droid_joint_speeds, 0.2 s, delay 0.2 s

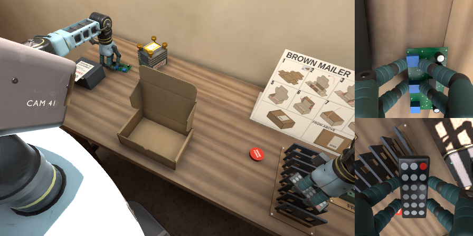R joints 118 70 -112 100 -80 92 47, 463 -363 1006, 0 0 -100, -95 31 0, 34, tips 18 -25 130, 19 26 131, -19 25 131, -19 -25 131. L joints 69 59 -69 47 -99 84 5, 515 560 860, 0 0 -100, 95 32 0, 11, tips 19 12 130, 19 -15 130, -19 -13 130, -19 14 129. Torso joints 675. Base. Camera 107 -180 1512, 48 35 -81, 65 -76 5

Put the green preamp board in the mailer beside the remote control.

[0.00, 0.00, 0.00, 0.00, 0.00, 0.00, 0.00, 0.82, 0.000, 0.000, 0.000, 0.000, 0.000, 0.000, 0.000, 0.000, 0.000, 0.000, 0.000, 0.000, 0.31, 0.09, 0.07, 0.27, -0.08, 0.40, 0.56, 1.00, 0.000, 0.000, 0.000, 0.000, 0.000, 0.000, 0.000, 0.000, 0.000, 0.000, 0.000, 0.000, 0.000, 0.000, 0.000, 0.00]
